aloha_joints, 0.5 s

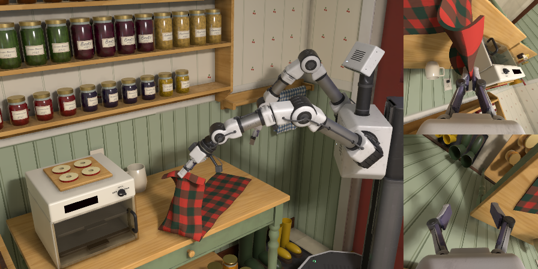R joints 148 -15 113 -3 -24 22, 545 -220 148, 21 -21 -96, 20 97 -17, 81. L joints 131 20 60 -9 -30 -33, 796 461 260, 64 7 -76, 22 94 27, 5. Torso joints 607. Camera 482 1867 971, 15 -92 -36, -99 -16 -1
[2.295, 0.358, 1.048, -0.149, -0.523, -0.573, 0.05, 2.590, -0.255, 1.971, -0.054, -0.422, 0.390, 0.84, 0.607]

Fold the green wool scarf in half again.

[2.296, 0.280, 1.343, 0.133, -0.306, -0.663, 0.00, 2.590, -0.255, 1.971, -0.054, -0.422, 0.390, 0.84, 0.607]
